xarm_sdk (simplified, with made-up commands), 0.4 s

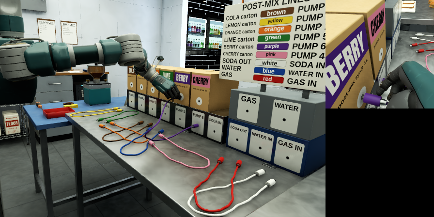R 721 -50 987, 63 4 -77, 7 -100 1, 12, tips 15 27 124, 15 67 126, 7 43 74, -10 40 66, -22 39 59. Base. Camera 56 -993 1195, 51 83 -23, 85 -52 3
arm.set_servo_cartesian([720.9, -50.0, 987.4, 179.3, -39.3, 4.5])
arm.set_gripper_position(111)
arm.move_thumb(15.1, 27.5, 124.0)
arm.move_index(15.0, 66.6, 125.6)
arm.move_middle(6.5, 43.4, 74.1)
arm.move_ring(-9.6, 40.0, 66.0)
arm.move_little(-21.5, 38.8, 59.2)
base.move(0.0, 0.0, 0.0)

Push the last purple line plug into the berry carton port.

arm.set_servo_cartesian([720.9, -50.1, 987.5, 179.4, -39.3, 4.4])
arm.set_gripper_position(27)
arm.move_thumb(15.2, 32.5, 124.0)
arm.move_index(15.6, 59.5, 125.2)
arm.move_middle(6.5, 43.5, 74.4)
arm.move_ring(-9.7, 40.3, 65.4)
arm.move_little(-21.0, 38.7, 58.4)
base.move(0.2, 0.0, 0.0)
